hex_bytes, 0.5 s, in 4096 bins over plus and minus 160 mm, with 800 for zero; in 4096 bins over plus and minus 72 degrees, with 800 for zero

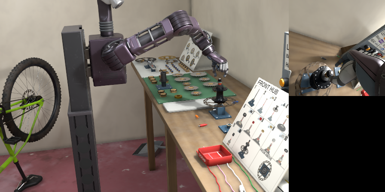R 335 466 1730, 0 100 2, 88 1 -48, 19, tips 13 17 105, 13 61 106, 5 36 62, -8 34 55, -18 33 50. Base. Camera 673, -2 30 95, 100 6 0

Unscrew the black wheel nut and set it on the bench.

7F68048E47F57F0851C02800800800800800800800800800800800800800800800800800800
